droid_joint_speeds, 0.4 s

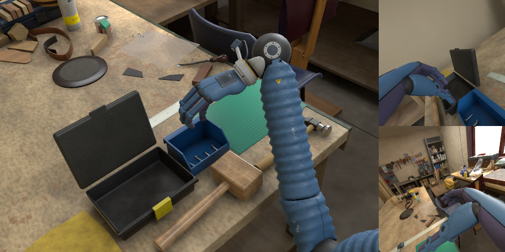R joints 70 26 -39 138 22 -116 120, 616 -52 478, 62 59 -52, 71 -71 3, 116, tips 15 -27 139, 23 111 142, 6 111 142, -11 112 137. L joints 35 7 -17 114 -54 -116 64, 717 312 179, 32 35 -88, -9 -92 -39, 36, tips 15 -16 145, 23 -67 142, 6 -67 143, -10 -67 137. Torso joints 288. Camera 143 737 799, 61 -42 -67, -64 -77 -9

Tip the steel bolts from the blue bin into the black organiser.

[0.01, 0.00, 0.00, 0.00, 0.00, -0.01, 0.00, 0.00, 0.000, 0.000, 0.000, 0.000, 0.000, 0.000, 0.000, 0.000, 0.000, 0.000, 0.000, 0.000, 0.24, -0.58, 0.19, -0.74, -0.58, 0.00, -0.30, 0.69, 0.000, 0.000, 0.000, 0.000, 0.000, 0.000, 0.000, 0.000, 0.000, 0.000, 0.000, 0.000, -0.002]
